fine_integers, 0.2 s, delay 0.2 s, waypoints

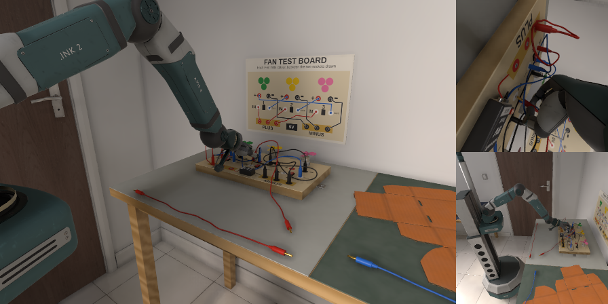R 757 -224 59, 47 -72 -50, 84 55 0, 0, tips 18 37 106, 19 56 108, 6 45 63. Base. Camera -124 -415 364, 90 30 -31, 31 -95 -3
75729,-22414,5855,10231,18944,-5902,0,1809,3674,10584,1858,5560,10800,633,4450,6296,0,0,0

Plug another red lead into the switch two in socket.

75326,-22299,5813,10154,18922,-5898,0,1920,5036,9860,2166,4233,9964,633,4406,6321,1,0,9
